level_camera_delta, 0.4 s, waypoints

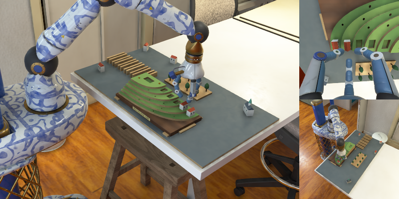R 168 777 1199, -4 100 1, -14 -2 99, 28, tips 0 -23 146, 21 12 147, -17 10 146. Base. Camera 864, 2 55 83, 100 -4 0

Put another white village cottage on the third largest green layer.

R495467575499529499501t500500500i498499500m497501500 B500500500
